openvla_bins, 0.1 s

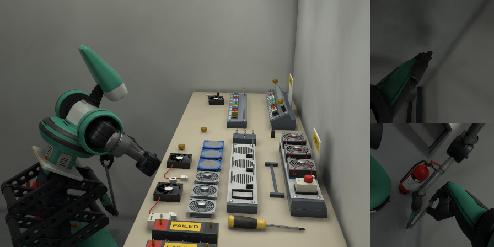R -433 231 2509, -15 86 49, -93 -29 22, 4, tips 15 33 124, 16 60 125, 7 45 63, -10 43 56, -22 42 51. L -431 442 2773, 58 -11 81, 1 -99 -14, 30, tips 55 -104 74, 27 -143 97, 4 -154 101, -17 -145 98, -40 -123 85. Base. Camera 1509, -1 -95 -31

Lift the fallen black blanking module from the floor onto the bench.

130 122 127 130 127 127 0 128 128 128 128 128 128 128 128 128 128 128 128 128 128 128 131 120 129 130 129 127 78 128 128 128 128 128 128 128 128 128 128 128 128 128 128 128 128 128 128
